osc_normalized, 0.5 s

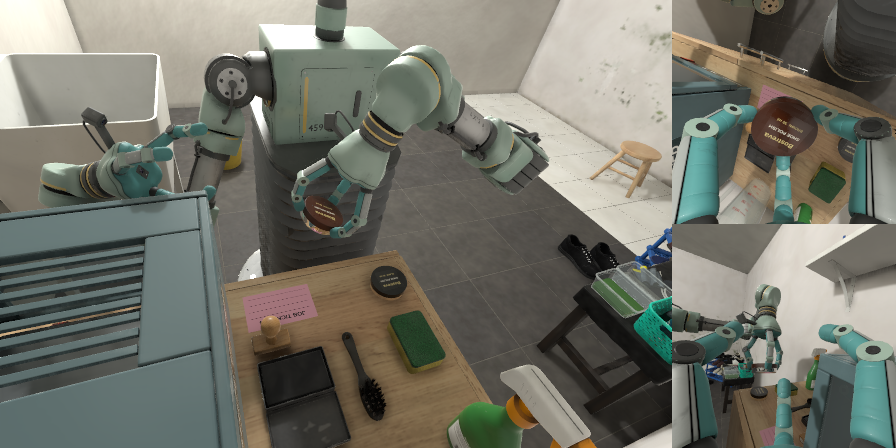R 325 -307 268, 41 82 39, 90 -30 -31, 91, tips 0 -58 147, 45 26 147, -45 26 147. L 388 -115 186, -7 -42 -91, -75 63 -23, 67, tips 0 42 146, 35 -21 146, -35 -21 146. Camera 787 -275 562, -66 31 -68, 33 94 11

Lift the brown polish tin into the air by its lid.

[-0.066, 0.225, -0.148, 0.287, -0.183, 0.263, -0.35, 0.000, 0.000, 0.000, 0.031, 0.017, -0.001, -0.031, 0.017, -0.001, -0.294, -0.357, 0.382, -0.478, -0.052, -0.188, 0.27, 0.000, 0.000, 0.000, 0.000, 0.000, 0.000, -0.002, 0.009, -0.001]
